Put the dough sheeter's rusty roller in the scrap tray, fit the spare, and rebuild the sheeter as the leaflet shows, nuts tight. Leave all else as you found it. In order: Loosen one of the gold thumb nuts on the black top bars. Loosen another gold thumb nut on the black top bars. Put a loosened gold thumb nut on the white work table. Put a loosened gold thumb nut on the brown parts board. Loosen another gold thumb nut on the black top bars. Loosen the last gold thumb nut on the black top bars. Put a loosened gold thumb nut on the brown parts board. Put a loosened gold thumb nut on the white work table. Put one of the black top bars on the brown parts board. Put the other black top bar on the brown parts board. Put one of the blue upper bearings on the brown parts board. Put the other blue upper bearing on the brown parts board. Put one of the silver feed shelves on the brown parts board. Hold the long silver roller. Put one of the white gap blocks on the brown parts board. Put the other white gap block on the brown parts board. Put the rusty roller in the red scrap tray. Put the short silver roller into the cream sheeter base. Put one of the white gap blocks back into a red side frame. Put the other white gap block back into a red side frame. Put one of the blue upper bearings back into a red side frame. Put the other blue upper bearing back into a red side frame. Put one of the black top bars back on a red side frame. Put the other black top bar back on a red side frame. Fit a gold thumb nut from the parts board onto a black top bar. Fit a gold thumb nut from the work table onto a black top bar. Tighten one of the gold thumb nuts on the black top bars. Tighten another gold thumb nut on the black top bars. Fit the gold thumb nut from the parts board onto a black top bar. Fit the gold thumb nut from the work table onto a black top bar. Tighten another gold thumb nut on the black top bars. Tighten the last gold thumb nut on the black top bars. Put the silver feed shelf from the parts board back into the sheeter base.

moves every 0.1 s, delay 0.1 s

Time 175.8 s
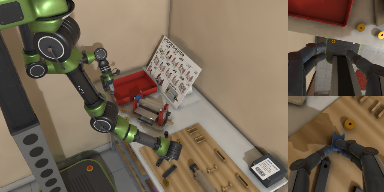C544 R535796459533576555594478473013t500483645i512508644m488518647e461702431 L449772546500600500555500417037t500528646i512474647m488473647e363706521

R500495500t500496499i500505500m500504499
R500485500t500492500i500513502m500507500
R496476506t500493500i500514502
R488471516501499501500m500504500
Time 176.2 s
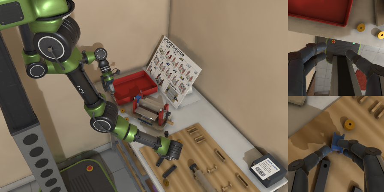C544 R536795459533577555594478474022t500479645i512514644m488522647e461702431 L449772546500600500555500417037t500528646i512474647m488473647e363706521

R478470530501499502500t500497500i500507501
R470470544501499503500
R465471554501499503500
R462471558501499503500
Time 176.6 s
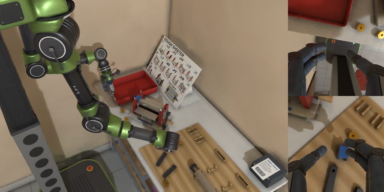C544 R530786467531577555595480475035t500473645i512525646m488526647e450705434 L449772546500600500555501417037t500528646i512474647m488473647e363706521

R461471559501498502500
R461471559501498502500
R461471559501499502500i500501501
R461471560501499502500
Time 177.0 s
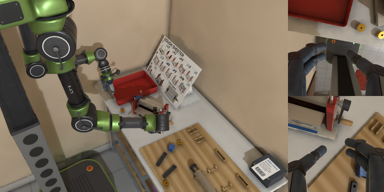C544 R519776486528578555596483476036t500473645i512525646m488526647e438706435 L449772546500600500555500417037t500528646i512474647m488473647e363706521

R461471560
R462471560502499501500
R461473561502500501500t500499501
R462475561502501500500
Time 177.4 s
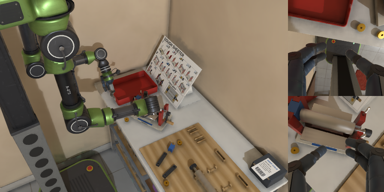C544 R506767505527579556596484477036t500473645i512526647m488526647e431706433 L449772546500600500555500417037t500528646i512474647m488473647e363706521

R462482560501501498500t500499500
R464490557501502497500
R469503547501502496500
R479518532501503495500
